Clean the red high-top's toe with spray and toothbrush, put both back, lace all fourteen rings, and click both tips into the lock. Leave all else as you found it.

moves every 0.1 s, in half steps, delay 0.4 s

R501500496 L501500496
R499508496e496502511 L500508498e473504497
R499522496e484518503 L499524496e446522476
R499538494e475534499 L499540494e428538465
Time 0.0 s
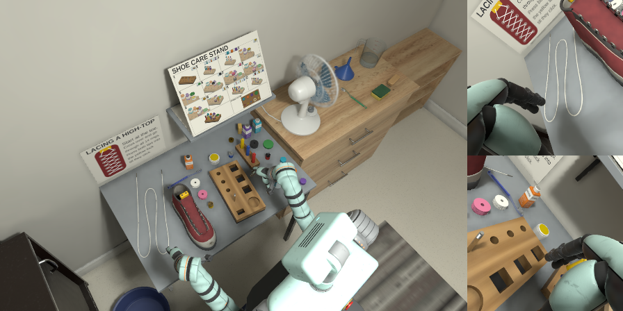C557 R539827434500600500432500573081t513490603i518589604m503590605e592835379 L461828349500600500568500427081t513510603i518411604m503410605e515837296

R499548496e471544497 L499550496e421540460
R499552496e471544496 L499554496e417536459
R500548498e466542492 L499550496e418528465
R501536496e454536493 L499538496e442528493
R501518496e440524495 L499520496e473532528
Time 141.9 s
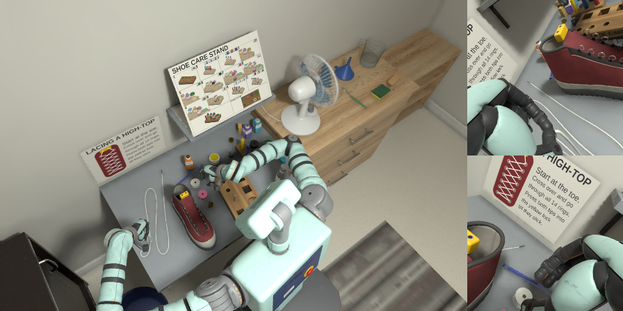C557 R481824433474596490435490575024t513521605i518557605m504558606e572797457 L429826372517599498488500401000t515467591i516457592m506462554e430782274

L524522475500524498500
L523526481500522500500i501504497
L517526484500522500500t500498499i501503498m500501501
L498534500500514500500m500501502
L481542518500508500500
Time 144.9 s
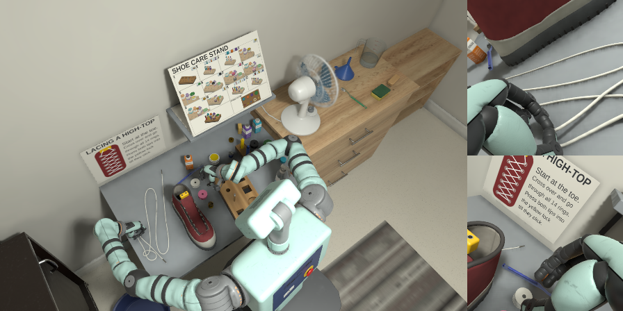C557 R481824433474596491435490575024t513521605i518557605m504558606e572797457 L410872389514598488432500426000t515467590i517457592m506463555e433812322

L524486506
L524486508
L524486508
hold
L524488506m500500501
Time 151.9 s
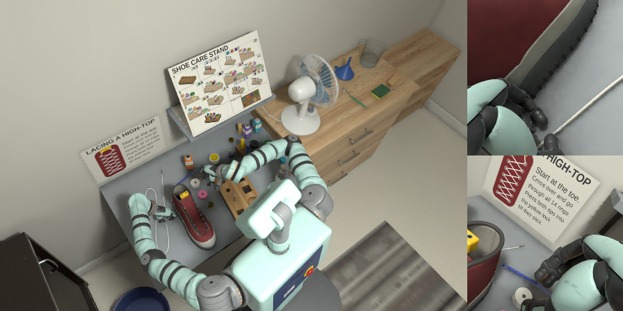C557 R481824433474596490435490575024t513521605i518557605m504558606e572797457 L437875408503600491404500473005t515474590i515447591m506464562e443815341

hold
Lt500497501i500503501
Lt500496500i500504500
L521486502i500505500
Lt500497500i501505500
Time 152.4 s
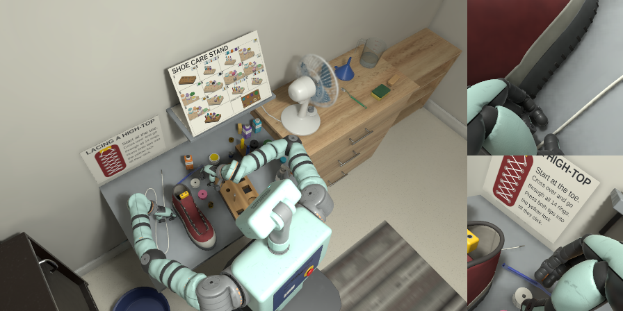C557 R481824433474596490435490575024t513521605i518557605m504558606e572797457 L437875408503600491404500473006t515474590i515447591m506464562e443815341

Lt500498500i500505500
Lt500498500i501504500
Lt500497500i501504500
Lt500497500i501504500
Lt500497500i500504499
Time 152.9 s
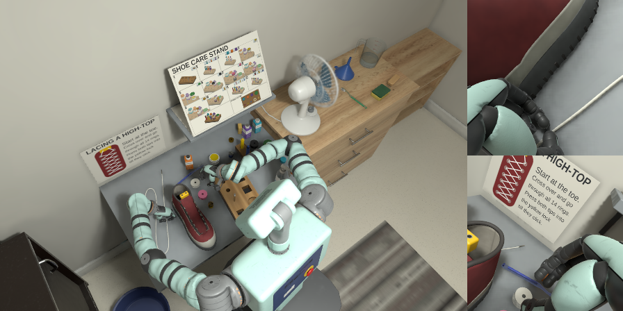C557 R481824433474596490435490575024t513521605i518557605m504558606e572797457 L437875408503600491404500473000t515470590i515452591m506464562e443815341

Lt500496500i500504499
Li500504499
Lt500498499i500502499
Lt501496498i501505497m500500498
L523486502t501496497m500500497
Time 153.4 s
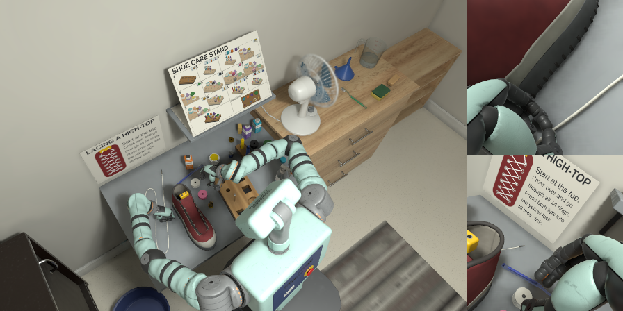C557 R481824433474596490435490575024t513521605i518557605m504558606e572797457 L437875408503600491404500473000t515468591i516457592m506464562e443815341

hold
Lm500500497
hold
Lm500500497
hold
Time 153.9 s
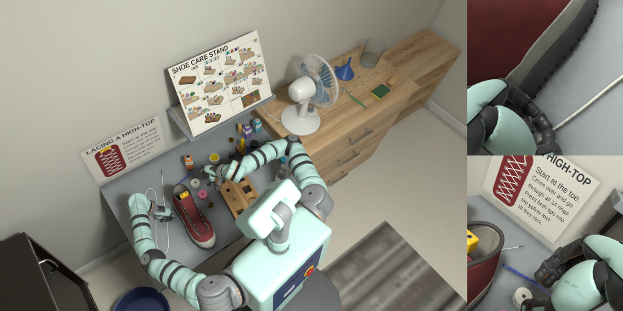C557 R481824433474596490435490575024t513521605i518557605m504558606e572797457 L437875408503600491404500473000t514467591i516457592m506464560e443815341

Lm500500498
Lm500499498
L523486502
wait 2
L520478500
L518468500
L518458500507506503500
L518452500505506503500
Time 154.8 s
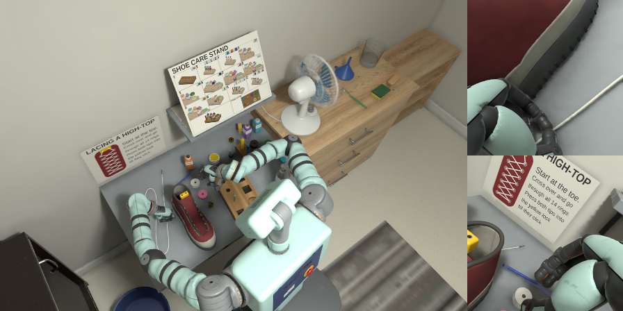C557 R481824433474596490435490575024t513521605i518557605m504558606e572797457 L437875408503600491404500473000t515468591i516457592m506463554e443815340

L518464500504506501500
L521480502
hold
L519488502
hold
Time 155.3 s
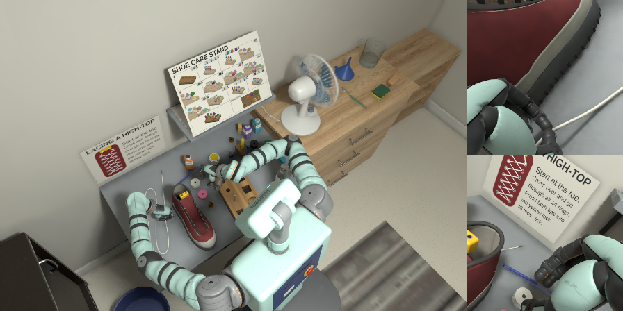C557 R481824433474596490435490575024t513521605i518557605m504558606e572797457 L436870408501600491404499473000t515468591i516457592m506463554e440813338

hold
hold
L508454490504498499500
L501420484502488500500
L499408482502486500500
L499406482502488500500
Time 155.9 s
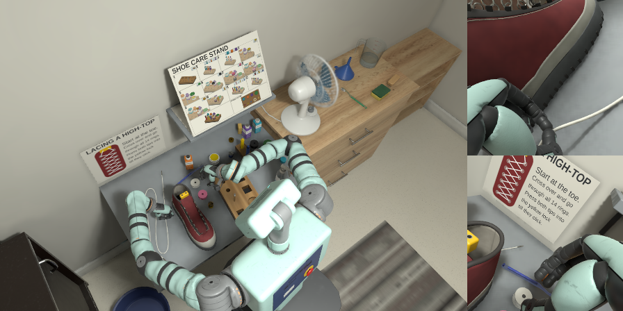C557 R481824433474596490435490575024t513521605i518557605m504558606e572797457 L437868408502600492404500473000t515468591i516457592m506463554e440813338

L500406482502488500500
L502406481502486500500
L506412478500484498500
L510418476498484498500
L517424470497482496500
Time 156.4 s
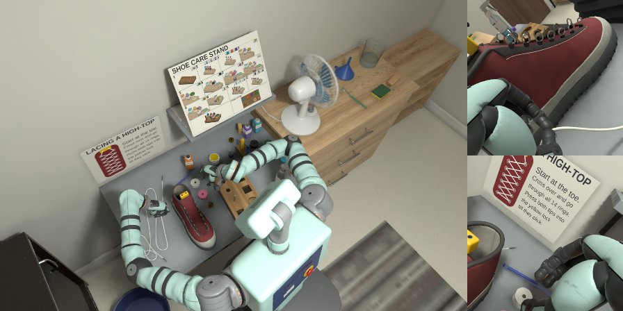C557 R481824433474596490435490575024t513521605i518557605m504558606e572797457 L434850404503600492408500462000t515468591i516458592m506463554e433806329

L524428467497480496500
L528428466497480496500
L528430466497480494500
L530436466497482494500
L534442463495484497500
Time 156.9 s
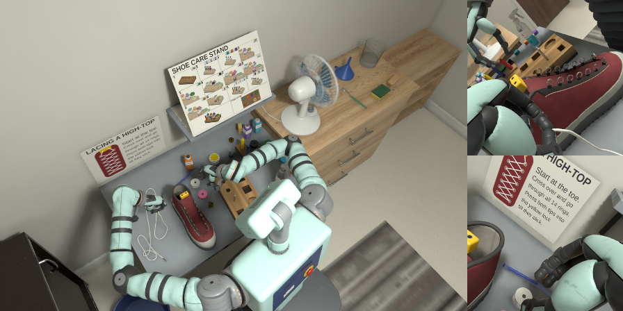C557 R481824433474596490435490575024t513521605i518557605m504558606e572797457 L436827399504600492414499448000t515468591i516458592m506463554e427795319

L540460455497486496500
L545476450497488496500
L547484448497490494500
L547486448497490494500
L543488451497492496500
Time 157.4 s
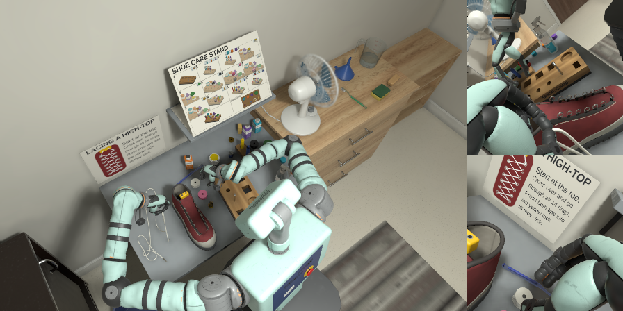C557 R481824433474596490435490575024t513521605i518557605m504558606e572797457 L444809389508599490425499434000t515468591i516458592m506463554e424785307

L538492456499492496500
L534498463500494498500
L528504468500496498500
L525506471500496498500
L523504471
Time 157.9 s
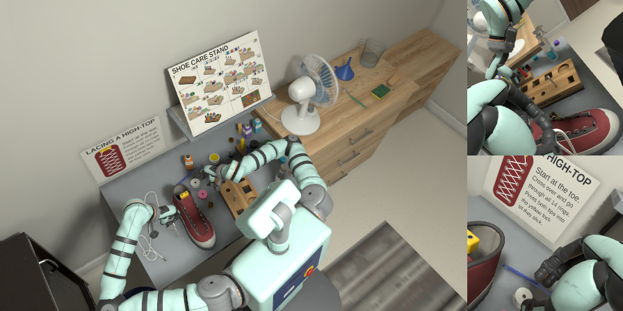C557 R481824433474596490435490575024t513521605i518557605m504558606e572797457 L456803376511599489431499427000t515468591i516458592m506463554e424780293

L517502480
hold
hold
hold
L502500498500498500500
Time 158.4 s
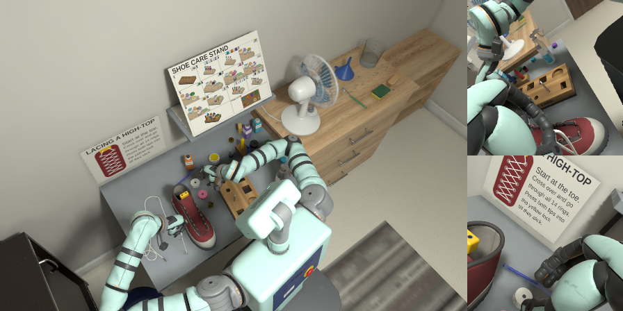C557 R481824433474596490435490575024t513521605i518557605m504558606e572797457 L463804367512599489435500424000t515468591i516458592m506463554e426777284

hold
hold
hold
hold
hold
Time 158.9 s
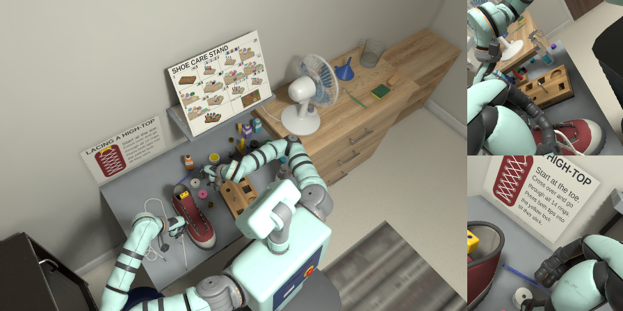C557 R481824433474596490435490575024t513521605i518557605m504558606e572797457 L463804367513599489435500424000t515468591i516458592m506463554e427777283

hold
hold
hold
hold
hold
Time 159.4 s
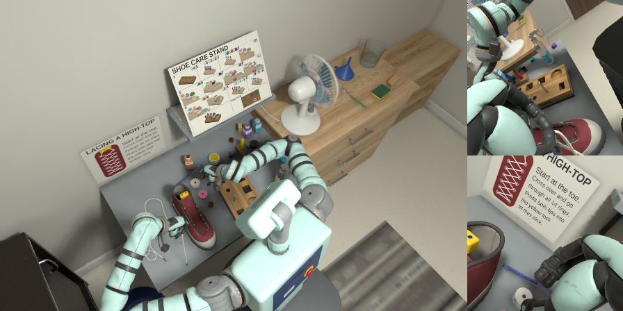C557 R481824433474596490435490575024t513521605i518557605m504558606e572797457 L463804367513599489435500424000t515468591i516458592m506463554e427777283

L500514500
L498526502
L498530502
L497532505
L485542517
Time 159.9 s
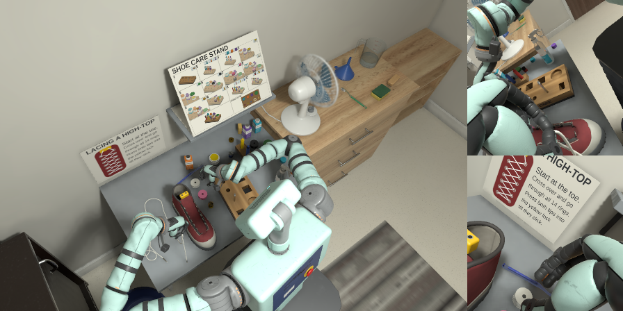C557 R481824433474596490435490575024t513521605i518557605m504558606e572797457 L463804367513599489435500424000t515468591i516458592m506463554e427777283

L476550531502502502500
L470554536502506502500
L469554539503504504500
L471554538503504504500
L471554538503504504500
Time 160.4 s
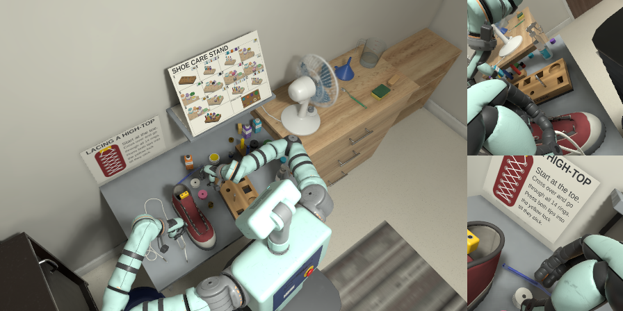C557 R481824433474596490435490575024t513521605i518557605m504558606e572797457 L461813369513598489435500424000t515468591i516458592m506463554e426783285

L471554538503504504500
L471554538503504504500
L469554539505504505500
L467552539505504505500
L467552539505504505500
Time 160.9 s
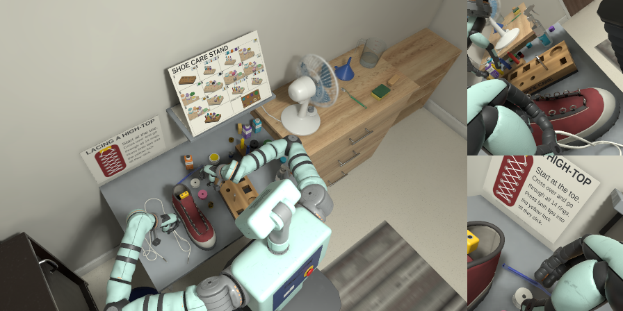C557 R481824433474596490435490575024t513521605i518557605m504558606e572797457 L452828380512599490432500427000t515468591i516458592m506463554e426795295

L467550539505504507500
L469550539505504507500
L467550539505504507500
L466550537505504505500
L468548537505504505500
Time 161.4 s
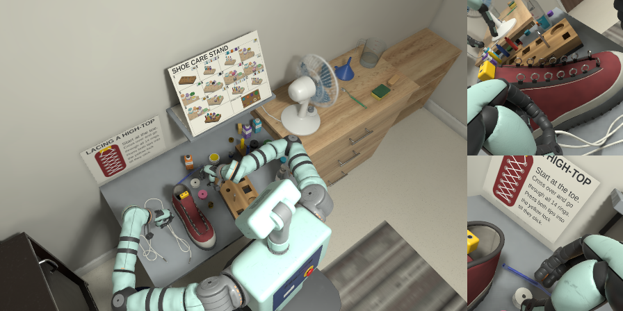C557 R481824433474596490435490575024t513521605i518557605m504558606e572797457 L442843392509599492428501430000t515468591i516458592m506463554e428804306

L470544534507502507500
L470538532510500508500
L469534530510502510500
L476530533510504510500
L481526536512504508500
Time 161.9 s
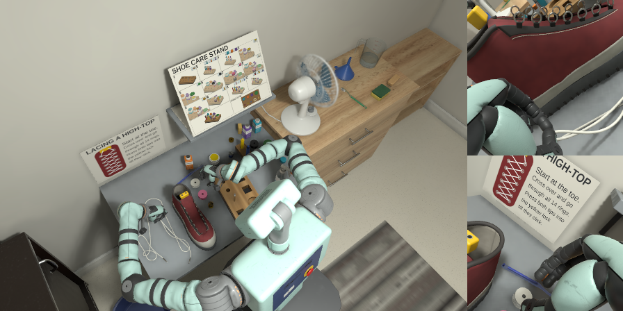C557 R481824433474596491435490575024t513521605i518557605m504558606e572797457 L432857403505600495425500434000t515468591i516458592m506463554e432811319

L485522536512504508500
L496510519
hold
L514486499505504503500
hold
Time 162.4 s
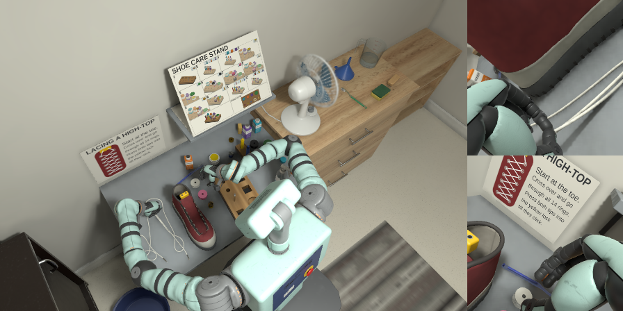C557 R481824433474596491435490575024t513521605i518557605m504558606e572797457 L423868414499600503423501436000t515468591i516458592m506463554e437814331

hold
L524482506
L524482506505506503500
hold
hold
